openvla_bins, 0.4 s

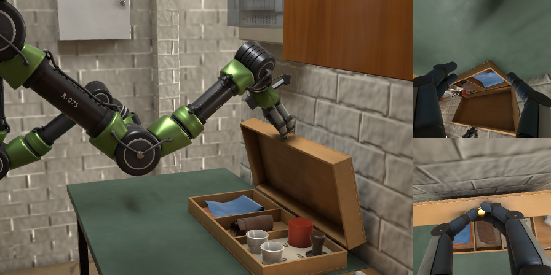R 201 -19 1408, 51 77 38, 36 21 -91, 5, tips 0 -16 144, 12 5 147, -12 7 146. L -182 68 1611, 45 89 0, 41 -20 89, 89, tips 0 54 145, 12 -52 147, -12 -53 147. Base. Camera 586, 0 -97 -23

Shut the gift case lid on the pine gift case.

99 140 119 134 132 112 0 128 128 128 128 128 128 128 128 128 128 128 128 128 128 128 182 128 128 128 128 128 128 128 128 128 128 128 128
